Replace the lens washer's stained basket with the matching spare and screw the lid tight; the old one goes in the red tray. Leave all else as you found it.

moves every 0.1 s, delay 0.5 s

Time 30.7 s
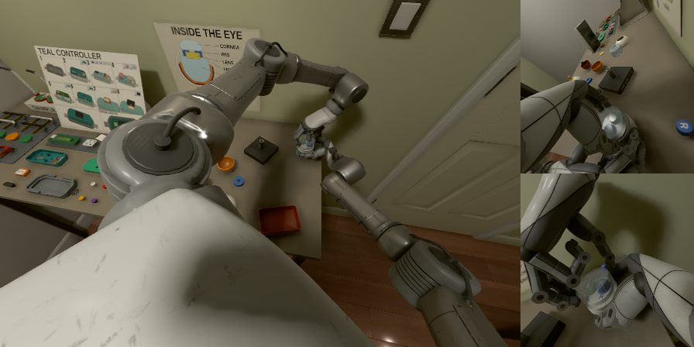C555 R549651388424547546552501585064t512508634i526587635m508588635r489547560e581605258 L548639388500600500595500532064t512490634i526410635m507409635r489454560e500559368 E550554

Rt504548489 L499499498500503500500r500501504
Rt505548489 L499499498500516500500
Rt505548489 L500499499500532500500
Rt505548489 L500498498500543500500
Rt505548489 L500498498500549500500
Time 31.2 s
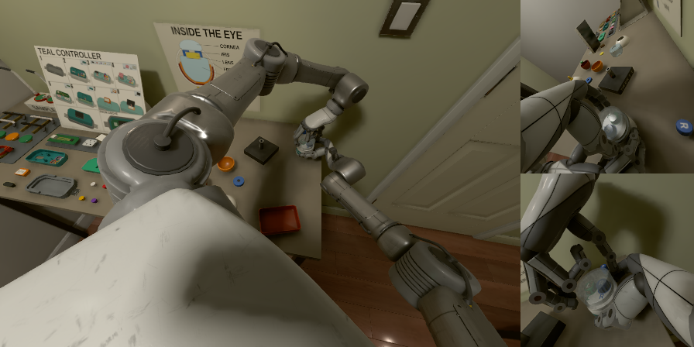C555 R549651388424547546552501585064t512508634i526587635m508588635r489547560e581605258 L548639388500600500595500532072t511493634i526405635m507405635r489456568e500559369 E550554

Rt505548489 L500499499501552500500
Rt505548489 L500499499501551500500
Rt505548489 L500498498500551500500
Rt505548489 L499499498500551500500e475480505
Rt505548489 L500499498500551500500
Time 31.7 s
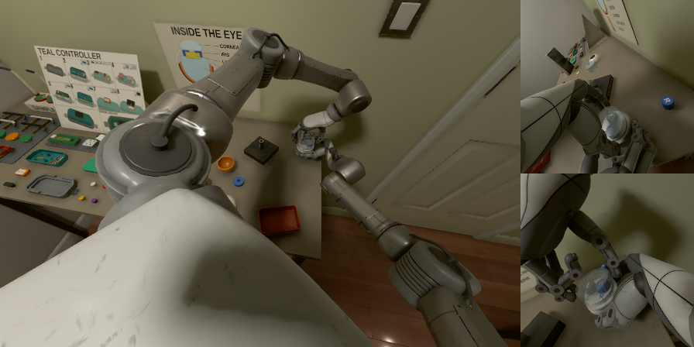C555 R549651388424547546552501585064t512508634i526587635m508588635r489547560e581605258 L548639388500600500598500480072t511493634i525405635m507405635r489456571e498555369 E550554

Rt505548489 L500499498500551500500
Rt505548489 L499499499500551500500
Rt505548489 L499499499500550499500
Rt505548489 L500499499499551499500
Rt505548489 L499499499499550499500t500498500i500502500m500502500e471486497
